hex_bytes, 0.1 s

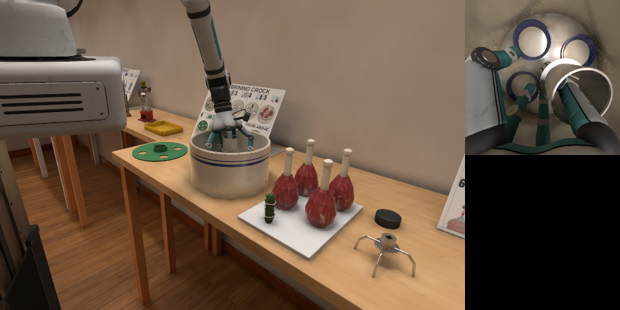R 2 333 844, 18 94 -29, -97 22 10, 88, tips 0 -65 146, 24 -6 155, 38 52 146, -13 22 156, -26 -2 155. Base. Camera 1269, 1 36 93, 100 -2 0

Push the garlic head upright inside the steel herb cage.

8018087FF7D78037F471D800800800800800800800800800800800800800800800800800800
